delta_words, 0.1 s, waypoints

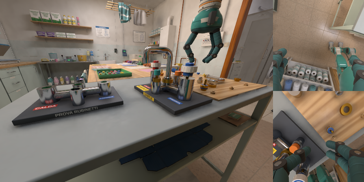R 239 9 385, 2 100 0, 97 -2 -22, 31, tips 0 -25 146, 12 23 147, -12 24 146. L -421 -108 -172, 0 100 0, 79 0 62, 126, tips 0 75 145, 12 -74 147, -12 -74 147. Base. Head -38 20. Camera 1008, 0 34 94, 100 0 0

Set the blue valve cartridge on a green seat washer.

R right 21 down 21 ccw 10 open 1t500499500i500501500m500500500 L right 0 tipaway 0 B500500500 E501500
